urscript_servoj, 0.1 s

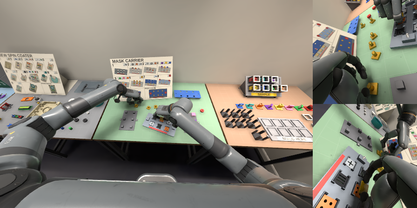R joints 14 29 -41 117 34 -66 -14, 477 -24 27, 11 -4 -99, 42 91 1, 9, tips 17 28 107, 25 62 108, 6 45 64, -14 43 57. L joints 39 52 -49 92 83 -52 -34, 597 164 30, 1 1 -100, -39 92 0, 8, tips 17 -29 108, 25 -64 109, 6 -44 75, -13 -40 67. Torso joints 720. Base. Camera 126 2 618, 62 2 -78, 3 -100 0
servoj([0.2392, 0.5080, -0.7186, 2.0341, 0.5990, -1.1582, -0.2516]) # right
rq_move(232) # right
set_thumb([0.017, 0.028, 0.107]) # right
set_index([0.025, 0.062, 0.108]) # right
set_middle([0.006, 0.045, 0.064]) # right
set_ring([-0.014, 0.043, 0.057]) # right
servoj([0.6876, 0.9146, -0.8578, 1.6091, 1.4527, -0.9106, -0.6003]) # left
rq_move(233) # left
set_thumb([0.017, -0.029, 0.108]) # left
set_index([0.025, -0.064, 0.109]) # left
set_middle([0.006, -0.044, 0.075]) # left
set_ring([-0.013, -0.040, 0.067]) # left
set_torso([0.720])
set_base([0.000, 0.000, 0.0000])

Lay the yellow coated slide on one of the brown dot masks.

servoj([0.2366, 0.5083, -0.7193, 2.0330, 0.5968, -1.1521, -0.2550]) # right
rq_move(255) # right
set_thumb([0.019, 0.035, 0.104]) # right
set_index([0.025, 0.058, 0.106]) # right
set_ring([-0.013, 0.043, 0.057]) # right
servoj([0.6874, 0.9142, -0.8576, 1.6079, 1.4536, -0.9107, -0.6014]) # left
set_thumb([0.017, -0.030, 0.107]) # left
set_base([0.000, 0.000, 0.0001])
